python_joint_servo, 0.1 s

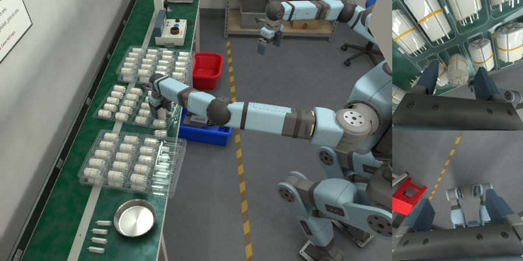R joints 97 8 -81 82 -85 101 -105, 588 49 274, 0 0 -100, 0 -100 0, 94. L joints 93 41 -116 46 109 -75 2, 768 549 54, 0 0 -100, 0 -100 0, 65. Torso joints 149. Camera -209 1147 1119, 53 -44 -73, -65 -76 -1
right.servo_j([1.689, 0.140, -1.406, 1.425, -1.480, 1.767, -1.837])
right.gripper.move(0.094)
left.servo_j([1.628, 0.710, -2.027, 0.802, 1.902, -1.306, 0.040])
left.gripper.move(0.065)
torso.move(0.149)

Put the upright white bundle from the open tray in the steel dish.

left.servo_j([1.629, 0.710, -2.027, 0.804, 1.901, -1.306, 0.041])
left.gripper.move(0.025)
